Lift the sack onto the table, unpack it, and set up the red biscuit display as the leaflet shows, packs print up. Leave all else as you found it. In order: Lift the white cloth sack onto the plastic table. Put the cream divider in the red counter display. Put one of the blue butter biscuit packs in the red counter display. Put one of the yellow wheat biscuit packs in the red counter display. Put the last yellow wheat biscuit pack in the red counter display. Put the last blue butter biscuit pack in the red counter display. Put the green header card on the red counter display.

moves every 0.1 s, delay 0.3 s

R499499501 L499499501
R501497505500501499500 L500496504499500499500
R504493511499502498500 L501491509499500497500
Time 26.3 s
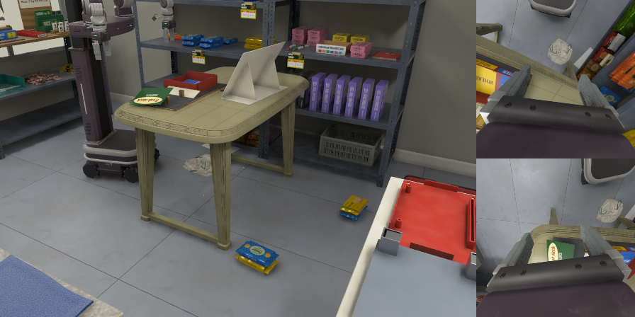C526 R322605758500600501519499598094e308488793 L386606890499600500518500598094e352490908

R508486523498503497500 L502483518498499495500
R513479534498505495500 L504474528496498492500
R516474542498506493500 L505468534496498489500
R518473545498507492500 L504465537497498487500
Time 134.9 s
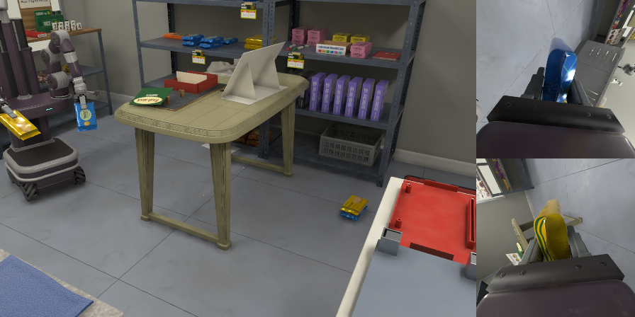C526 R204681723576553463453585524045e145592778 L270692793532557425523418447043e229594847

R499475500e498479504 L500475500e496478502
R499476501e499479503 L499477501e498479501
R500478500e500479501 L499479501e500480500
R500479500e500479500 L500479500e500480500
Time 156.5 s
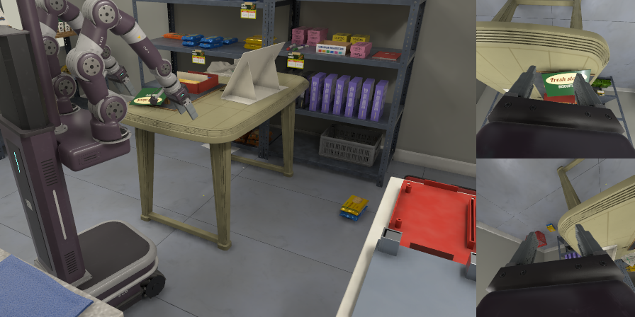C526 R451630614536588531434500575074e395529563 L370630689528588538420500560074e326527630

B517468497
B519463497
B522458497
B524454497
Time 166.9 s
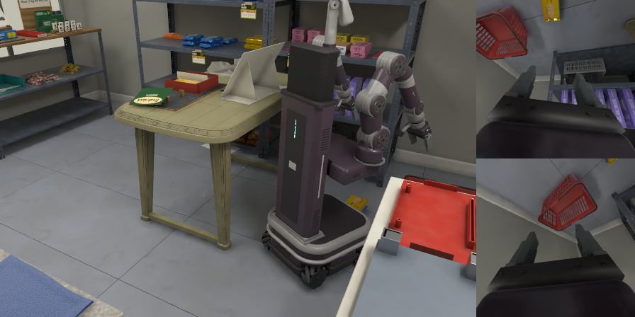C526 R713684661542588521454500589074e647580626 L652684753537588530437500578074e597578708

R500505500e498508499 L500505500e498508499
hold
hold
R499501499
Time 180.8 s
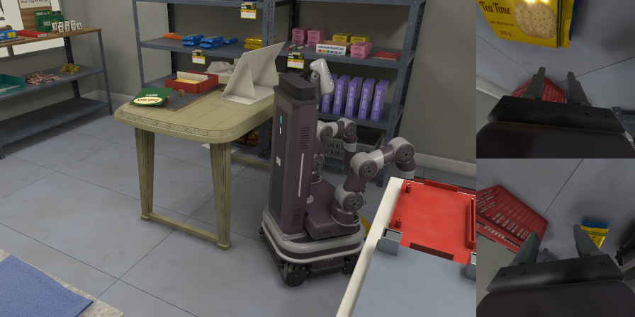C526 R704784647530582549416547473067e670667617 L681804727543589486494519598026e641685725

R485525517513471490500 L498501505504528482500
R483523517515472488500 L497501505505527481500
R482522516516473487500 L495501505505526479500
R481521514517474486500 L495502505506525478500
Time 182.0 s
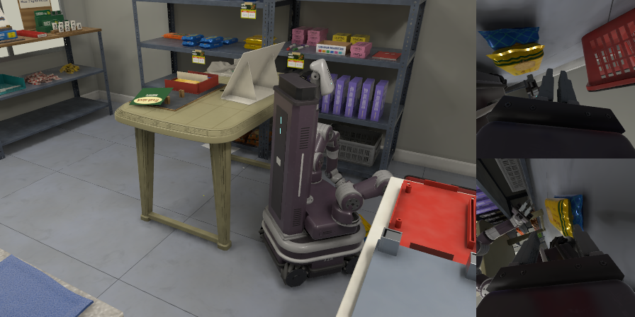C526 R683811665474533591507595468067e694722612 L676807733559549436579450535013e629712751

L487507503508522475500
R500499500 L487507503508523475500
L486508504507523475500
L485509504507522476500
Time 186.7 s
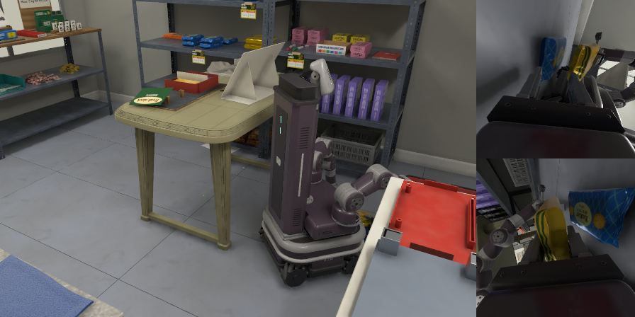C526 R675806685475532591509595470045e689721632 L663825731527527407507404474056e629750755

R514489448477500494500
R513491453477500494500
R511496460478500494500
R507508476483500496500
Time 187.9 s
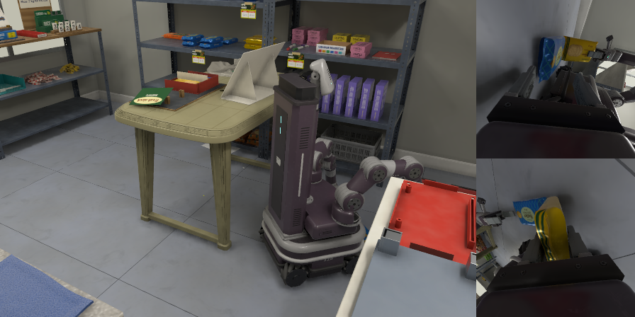C526 R685807652485583554523556420045e685690619 L663825731526526407507404475074e629751755

R492504506500503500500 L502507490
R492504509 L503508488499500500500
R494502510500501500500 L503507488499500500500
R497500506 L503504487
R499499502 L503501487
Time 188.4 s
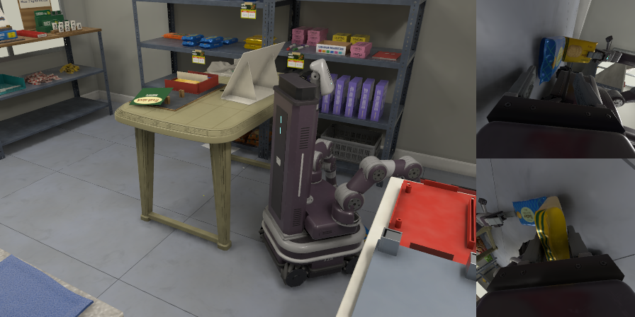C526 R683808653486583554521555419045e684690620 L664826729526525407507403476074e630753754

L503500486
L503500486
L503500485
L504500484e503499490
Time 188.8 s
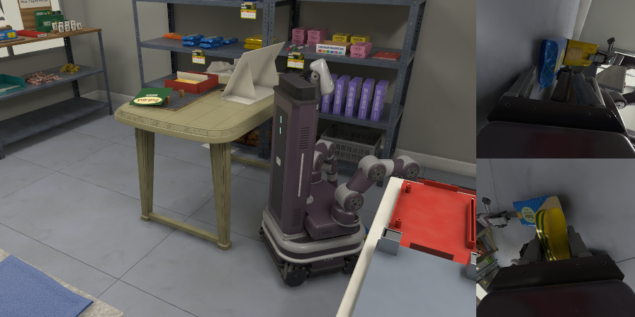C526 R681809656487584553520555419045e683691623 L665828724526524407507403477074e631754752

L504500482
L504500481
L505499480
L504499479
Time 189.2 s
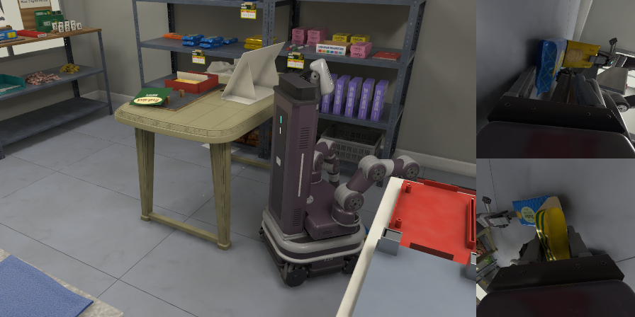C526 R681809656487584552521554419045e683691623 L667828718526525407507403476074e633752749

L504497480
L504494485
L502495490
L501497496
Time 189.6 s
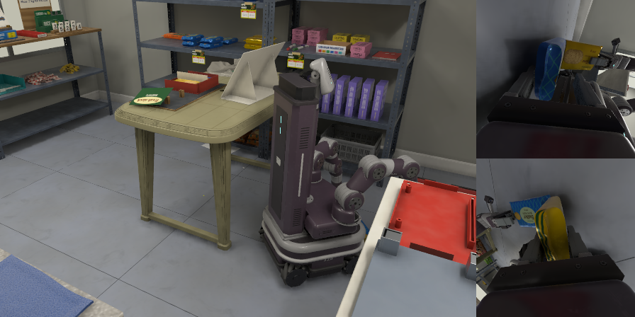C526 R681809656487584553521555419045e683691623 L669828711526525407507403476074e636751745

hold
L500499501500499499460
L500499501500500499460
L500499500500500500460
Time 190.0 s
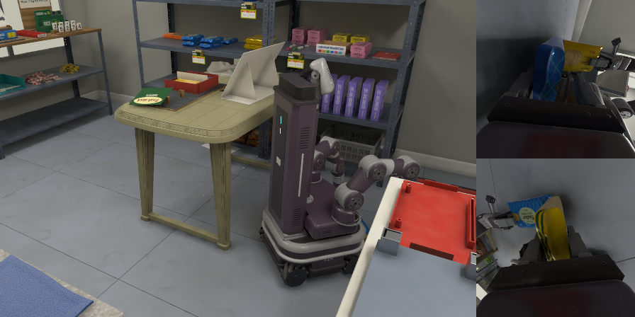C526 R681809656486584553520555419045e683691623 L670827706526524407507403477074e637749743

L500499500500500500460
L500499500500500500490
L500499500500500500490
L500499500500500500490
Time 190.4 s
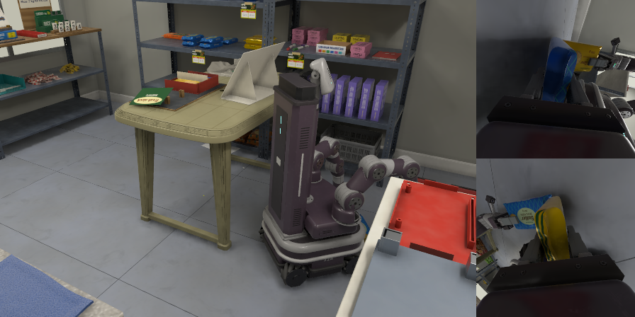C526 R681809656487584553520555419045e683691623 L670827707527524407506403477043e637749743

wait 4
R500494497 L500494501
R501488494 L499487503
R503480490 L498477507
R504474486 L498468510499499500500
R506468484501503500500 L500462514499495502500
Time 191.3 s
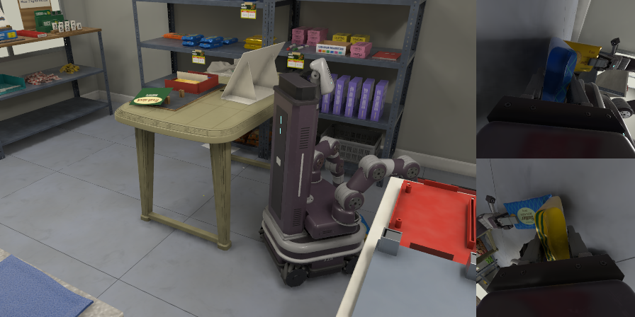C526 R681808655486583553520555419045e683690623 L670827707527524407507403477043e637748743

R509464484502507500500 L502459517498490504500
R515463489503514500500 L506456521496482506500
R520462494504522500500 L510452524495475508500
R524460496506527498500 L511450525497473509500
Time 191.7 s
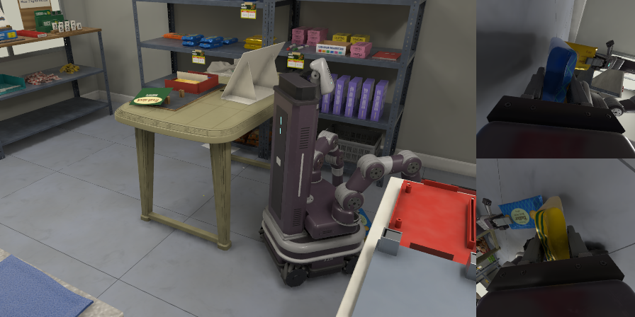C526 R683798650488583554519555419045e680680617 L669814711530525408509403477043e636735747

R526457495508529497500 L511449526499473509500
R527455494509529497500 L512448524502475509500
R527453493510529496500 L513447521504476508500
R527452490510528494500 L513446518507478507500
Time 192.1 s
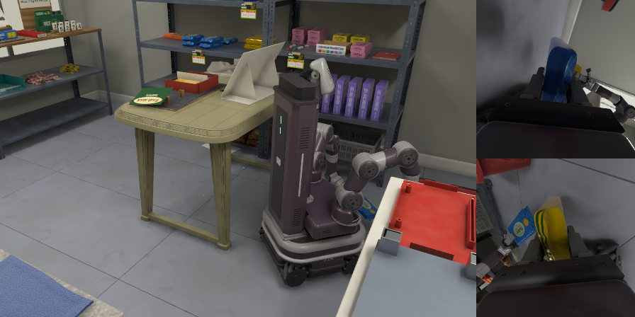C526 R692781646506580560495560420045e671667611 L673794721558527423527405487043e627713748

R526451489511527493500 L513445515509479506500
R525451488512526493500 L514444510510480505500
R522454488512523493500 L514445504511482503500
R517464490510517493500e481489501 L515448497510484502500e487473473
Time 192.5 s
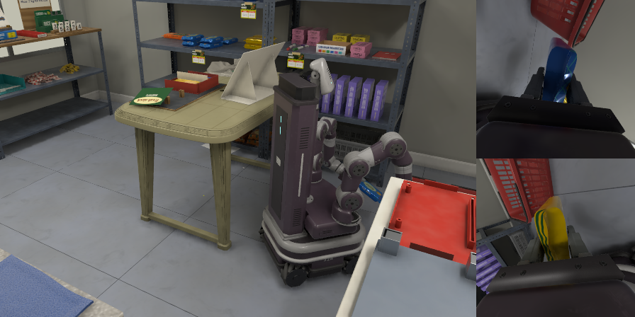C526 R704761643538570560467571438045e655657609 L678772731578541452544410494043e619685737

R510477494506511495500e491493501 L515455489507486501500e488457468
R505489498503505498500 L511467486504490501500e490469478
L506479488501495500500e493483487
L504491494e497494496
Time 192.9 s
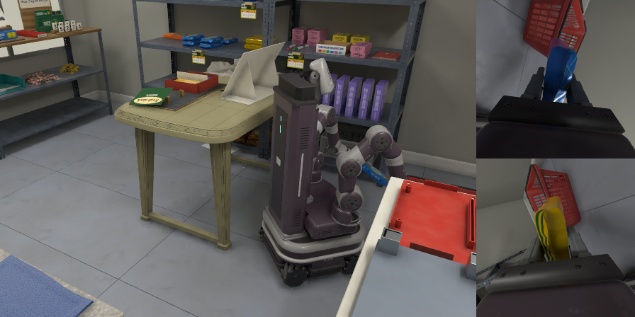C526 R713744639563557553457582462045e642650609 L684752734584551480551414494043e610662716

R499499500500500499500 Le499499499
L500499500500500499500
hold
R500499499
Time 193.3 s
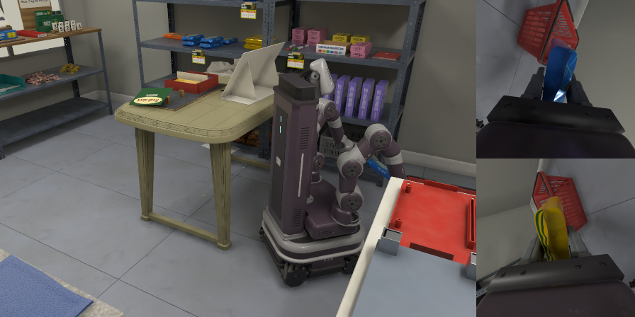C526 R715740638568553551457585469045e641649609 L688740729584554494554416497043e606653709

hold
hold
R500496500 L499496500500499499500
R500492500e499494500 L499492500e500492500
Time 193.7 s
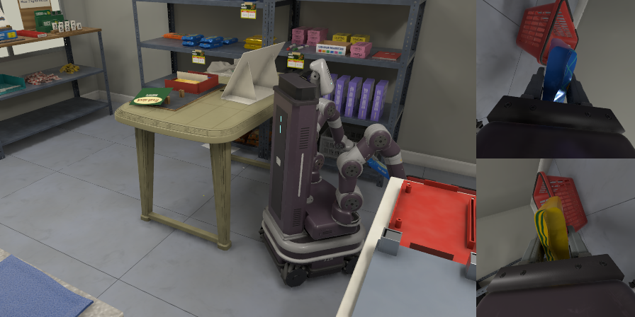C526 R715740638568553551457585469045e641649609 L688740729584553494553415497043e606653709

R499488500e500489500 L500488500e501488501
R499485500e501485500 L500485500500500500500e502485501
R500481500e501482500 L500481500e500481500
R500476500e500478500 L500477500e499478500
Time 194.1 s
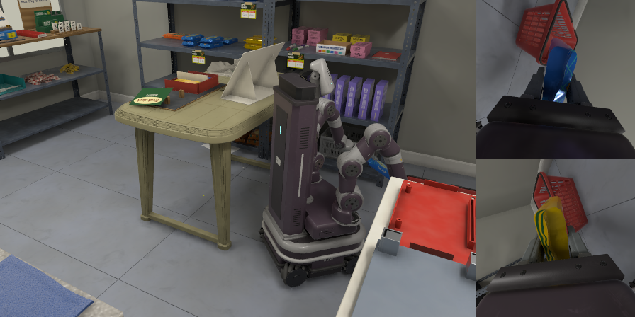C526 R715739638568553551457585469045e640648609 L688739729585553495553415497043e606652708

R499474500e498476500 L499474500e498476499
R499471500e495475500 L499471500e496475498
R500472500e496476500 L500472500e497476498
R500474500e498477500 L500474500e499476499
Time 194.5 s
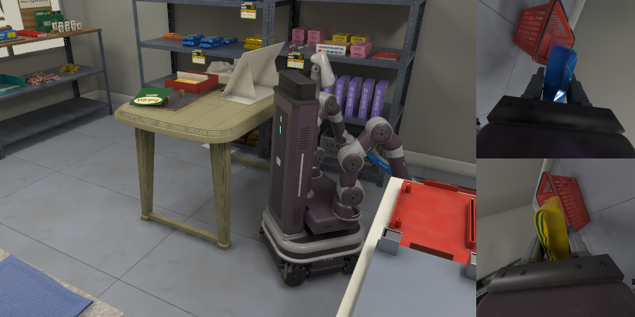C526 R715731638568553551457585469045e640640609 L688731729584553495553415497043e606644709

R500477500e500478500 L500477500e500477500
R500477500e501478500 L499478500e500478500
R500477500e501478500 L499477500e500478500
R499477500e500478500 L500476500e500477500
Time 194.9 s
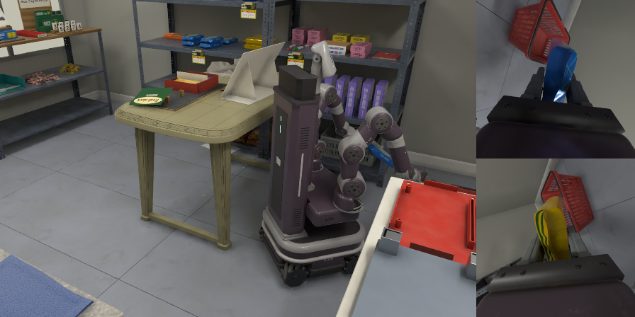C526 R715720638568553551457585468045e639630609 L688719729585553495553415497043e605633708

R499476500e499478500 L500477500e500478500
R500476500e499478500 L500477500e499478500
R500478500e501479500 L499478500e500478500
R500477499e501478500 L499477500e500478500
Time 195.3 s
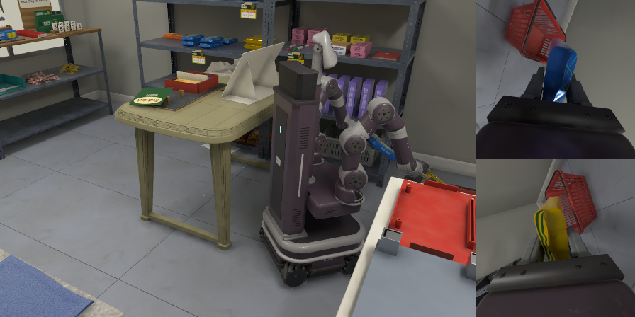C526 R715710638568553551457585468045e639620610 L688710729585553495553415497043e605624708

R499476499e500478500 L500476500e499478500
R499476500e499477500 L500476500e499477500
R500477500e500478500 L499477500e500478500
R500477500e500478500 L499477500e500478500
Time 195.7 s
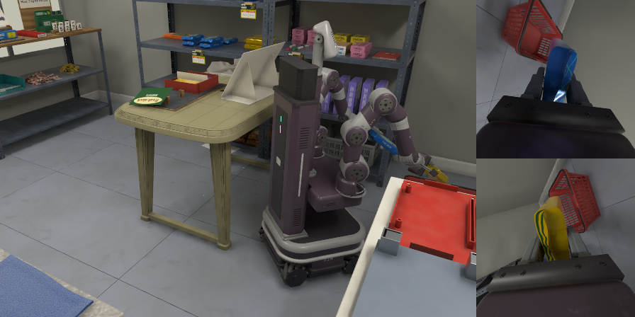C526 R715700638568553551457585468045e639611609 L688700729585553495553415497043e605614708

R499477500e501478500 L500477500e500478500
R499477500e500478500 L500477500e500478500
R500477500e499478500 L499477500e499478500
R500477500e499479500 L499478500e499478500
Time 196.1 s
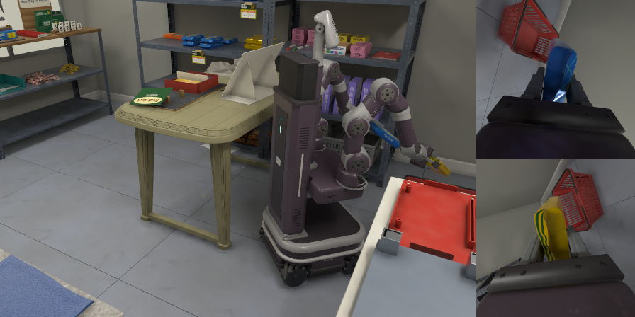C526 R715692638568553551457585468045e639601609 L688692729585553495553415497043e605604708

R499477500e500479500 L500478500e500479500
R499478500e501479500 L500478500e500479500
R500478499e501479500 L499477500e500478500
R500479499e501479500 L499479500e500479500
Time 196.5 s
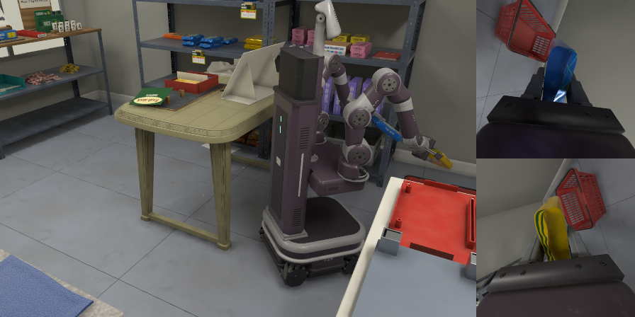C526 R715681638568553551457585468045e639591610 L688681729585553495553415497043e605595708

R499481500e503480500 L499482500e502481501
R499485500e505483500 L500485499e503483502
R500489500e503489500 L500489500e502488501
L499494500
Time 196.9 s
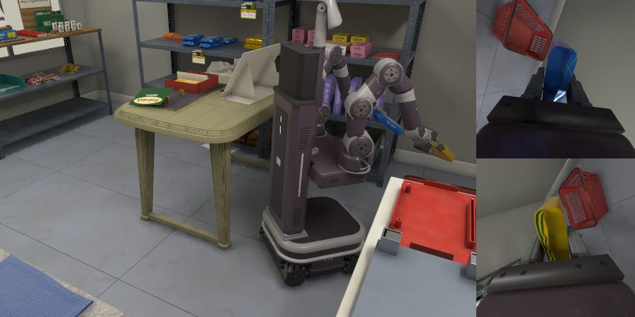C526 R715672638568553551457585468045e639582609 L688672729585553495553415497043e606586708

R499497500
hold
hold
hold
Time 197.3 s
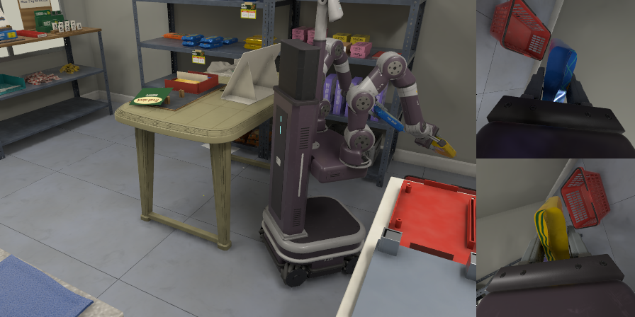C526 R715668638568553551457585468045e641577609 L688668729585553495553415497043e607581709

R499497500 L500497500
R499494500e500495500 L500494500e500495500
R499490500e501491500 L499490500e500490500
R500486500e501487500 L499486500e500486500
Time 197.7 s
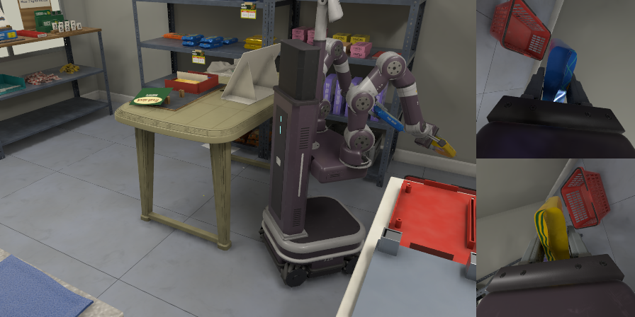C526 R715668638568553551457585469045e641577609 L688668729585553495553415497043e606581709

R500482499e499484500 L499482500e499483499
R499478499e497481500 L499478500e498481498
R499474500e495479500 L499475500e496479497
R499475500e496478500 L500475500e498479498
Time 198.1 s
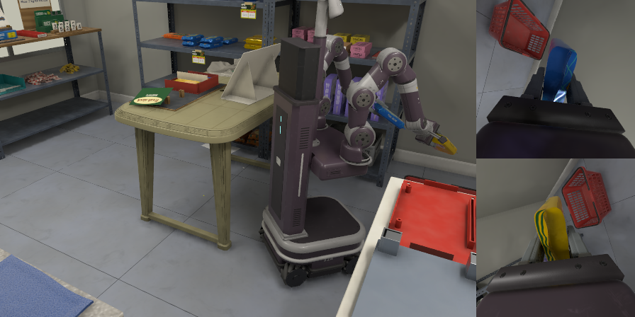C526 R715664638568553551457585468045e641574609 L688663729585553495553415497043e606577709

R500477500e499479500 L500477500e499479499
R500478500e500480500 L500479500e500479500
R499478500e500480500 L499479500e500479500
R499478500e500479500 L499478499e500479500
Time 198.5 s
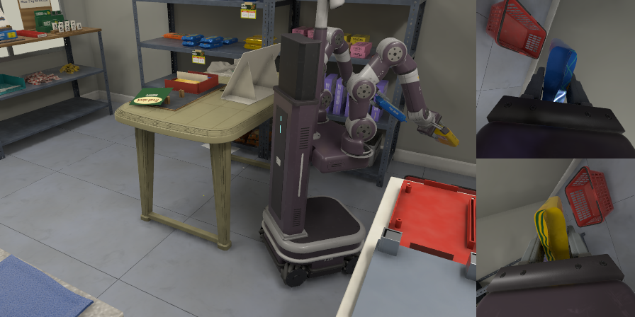C526 R715654638568553550457585468045e639565609 L688653729585553495553415497043e605569708

R499478500e500479500 L499478499e499479499
R500478500e501480500 L499478500e500479500
R500478500e500479500 L499478500e500479500
R499479499e500480500 L500479500e500480500
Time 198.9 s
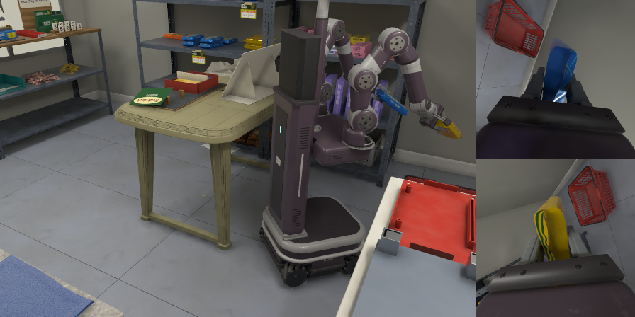C526 R715645638568553551457585468045e639556610 L688645729585553495553415497043e605560708

R499477499e499479500 L500477500e499479499
R499478500e500479500 L499478500e500479500
R499477500e499479500 L499478500e500479500
R499478500e500480500 L499479500e500479500
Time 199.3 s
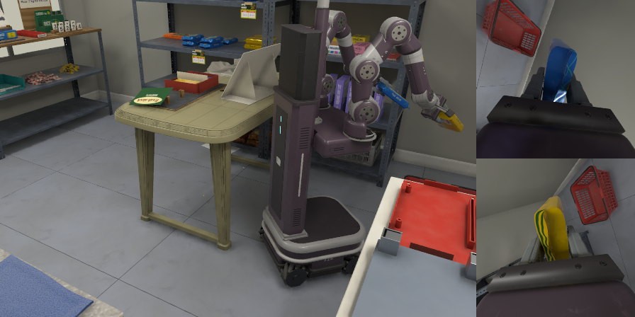C526 R715636638568553551457585468045e639547609 L688636729585553495553415497043e605551708

R500478500e500479500 L499477500e499479499
R500479500e501480500 L499478500e500479500
R499477500e499479500 L500478500e500479500
R499479500e500480500 L500479500e500480500
